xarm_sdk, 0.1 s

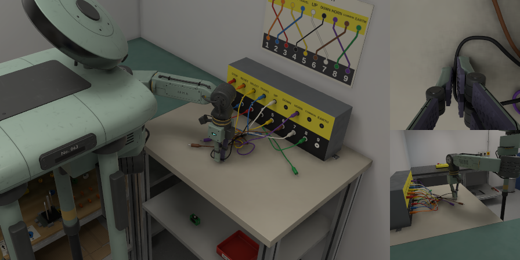R 611 -17 22, 0 0 -100, 98 19 0, 5. Base. Camera -312 -833 997, 57 58 -58, 73 -68 3
arm.set_servo_cartesian([611.0, -17.3, 22.3, 180.0, 0.0, 101.0])
arm.set_gripper_position(34)
base.move(0.0, 0.0, 0.0)

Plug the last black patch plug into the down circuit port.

arm.set_servo_cartesian([611.1, -17.3, 20.3, 180.0, 0.0, 101.0])
arm.set_gripper_position(108)
